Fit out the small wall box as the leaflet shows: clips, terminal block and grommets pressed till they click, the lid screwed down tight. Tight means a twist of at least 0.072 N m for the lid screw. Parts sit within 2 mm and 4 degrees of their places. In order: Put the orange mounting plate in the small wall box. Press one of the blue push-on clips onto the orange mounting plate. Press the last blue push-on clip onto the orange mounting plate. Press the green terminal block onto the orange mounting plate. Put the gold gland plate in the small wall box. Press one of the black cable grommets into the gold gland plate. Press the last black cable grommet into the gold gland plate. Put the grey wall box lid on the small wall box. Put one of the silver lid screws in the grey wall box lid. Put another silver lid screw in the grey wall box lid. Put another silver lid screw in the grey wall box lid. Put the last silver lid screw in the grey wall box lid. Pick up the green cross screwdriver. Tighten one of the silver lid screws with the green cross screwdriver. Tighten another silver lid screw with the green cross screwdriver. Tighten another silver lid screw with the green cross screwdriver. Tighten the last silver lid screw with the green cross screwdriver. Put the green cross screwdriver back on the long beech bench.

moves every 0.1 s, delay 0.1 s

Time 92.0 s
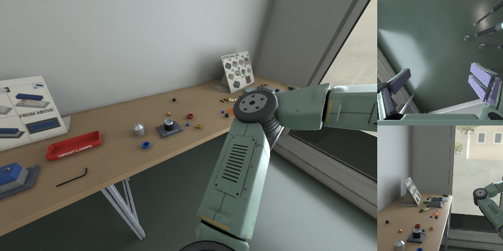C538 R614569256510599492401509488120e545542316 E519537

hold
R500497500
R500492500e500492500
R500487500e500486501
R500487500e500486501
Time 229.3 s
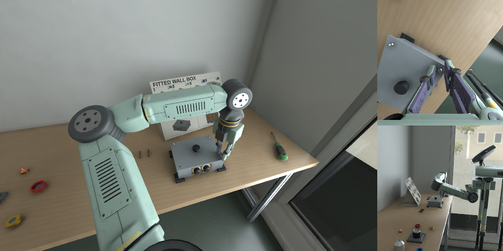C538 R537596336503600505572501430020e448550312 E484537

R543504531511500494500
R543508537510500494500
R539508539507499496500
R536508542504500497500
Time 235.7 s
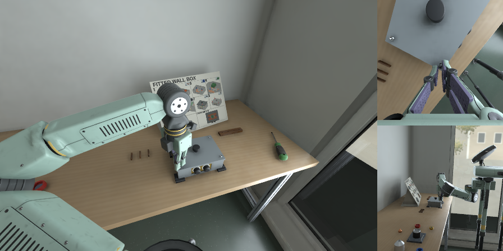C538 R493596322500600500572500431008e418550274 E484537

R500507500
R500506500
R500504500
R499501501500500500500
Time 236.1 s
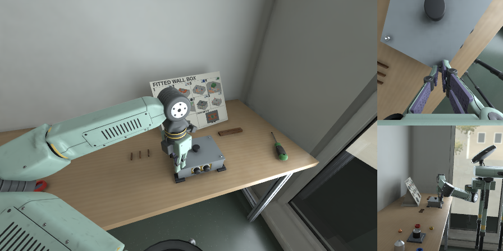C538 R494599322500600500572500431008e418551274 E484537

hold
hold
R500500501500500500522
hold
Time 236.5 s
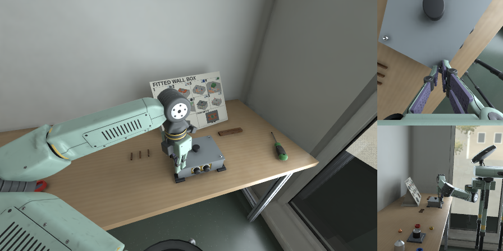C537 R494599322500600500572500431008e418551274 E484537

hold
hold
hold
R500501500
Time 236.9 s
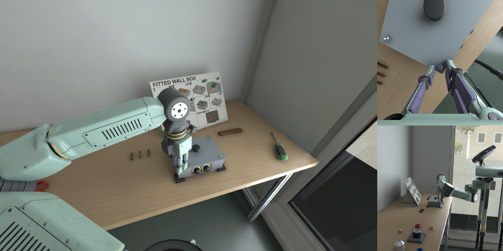C537 R494599322500600500572500431029e418551274 E484537

R500499500
R502487501503498499500
R506473502507496497500
R522475507510495496500
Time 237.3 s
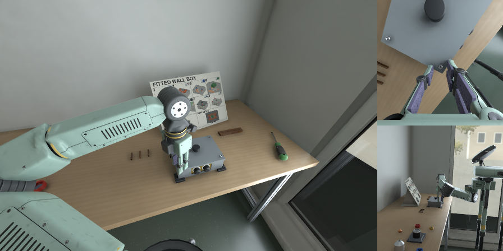C538 R494597322501600502573501431030e418550273 E484537

R541487513513493495500
R552497517513493494500e517490530
R555501517513493493500e520500540
R553503517511493493500e524499541
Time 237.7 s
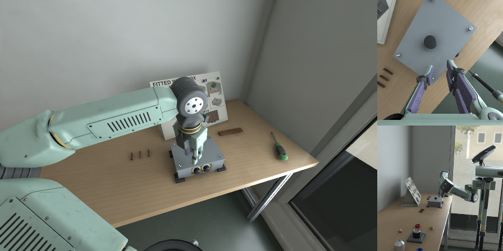C538 R509590327506598519579507439030e423544279 E484537

R554504517508493493500e529503545
R554504516506494493500e533504544
R555505516504494492500e537507544
R555504517502494492500e539511543
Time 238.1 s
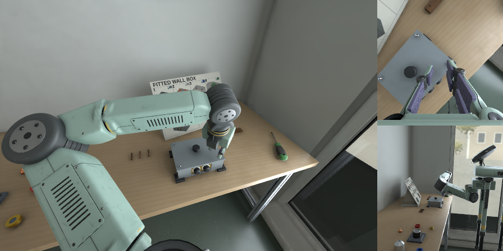C538 R532591334513594532585506448030e436545298 E484537

R554504516501494493500e542508538
R554505516500494493500
R554505516499495493500
R555504517498495493500
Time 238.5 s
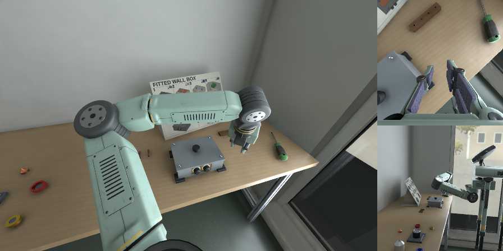C538 R555593341519592535590498456030e454547314 E484537

R553504516498494493500
R554504517499494493500
R555505517499494494500
R555505517500494494500
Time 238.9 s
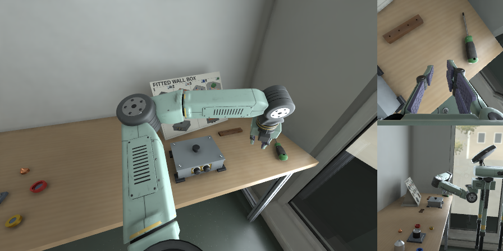C538 R578595348525591533593488464030e473547323 E484537

R554505516500494494500
R553505516500494494500
R548508515500495494500
R534513511500496495500
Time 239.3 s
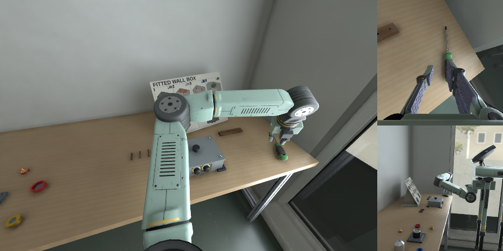C538 R602597355529589535594480473030e494549328 E484537

R517517506500497497500
R505512502
hold
hold
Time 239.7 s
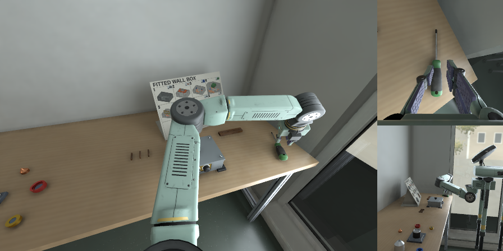C538 R611602358531588536594476477030e502553329 E484537

hold
hold
R499508501500499499516
R498516501
R499519500500499500500
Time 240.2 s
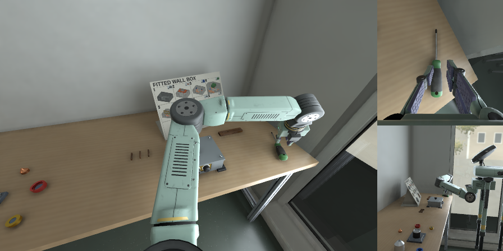C537 R611603358532588536594475477031e502554329 E484537

R500516500
R500515499
R500512500
R500506500
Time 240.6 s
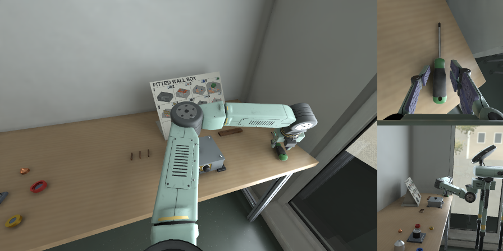C537 R611611358531588536594475478046e501557330 E484537

R500502500
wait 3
R500500500500500500460
R500499500500500500460
R500499500500500501460
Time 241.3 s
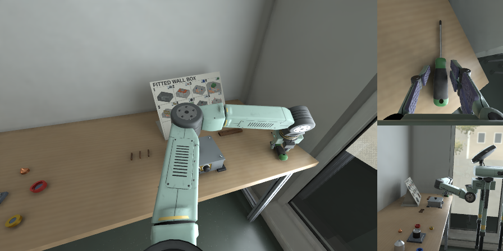C538 R611613358531588536594475478046e501558330 E484537

R500499499
R499497495500500500500
R497495491500500500460
R496495485
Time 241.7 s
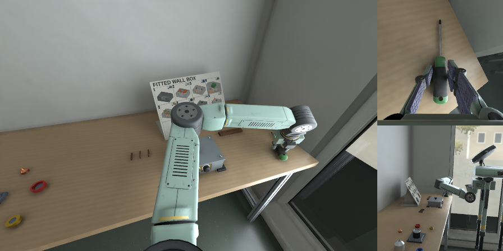C538 R610612357531588536595476478030e501557330 E484537

R496499480
R496503484
R498505492
hold
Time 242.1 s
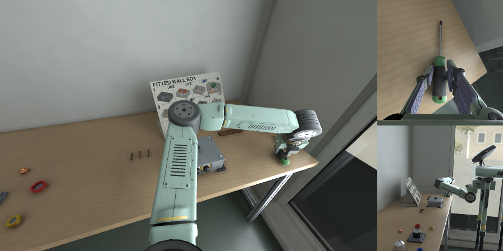C537 R609612350531588537595476478030e500555330 E484537

R500503499499500500500
hold
hold
R500503499499500500516
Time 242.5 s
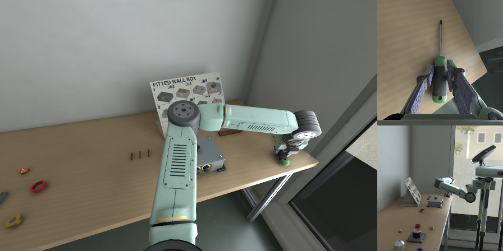C537 R609612350531588537595476478029e499555330 E484537

hold
hold
hold
hold
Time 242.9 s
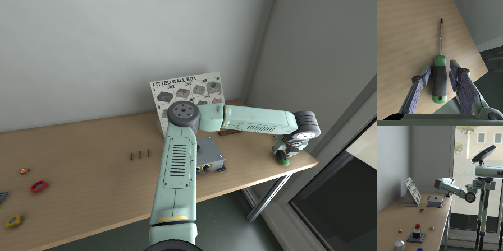C538 R609612350531588536594475479046e499556330 E484537

hold
R500500500504499500500
R500500499511497498500e501496499
R500500497515496497500
R499500497516496496500
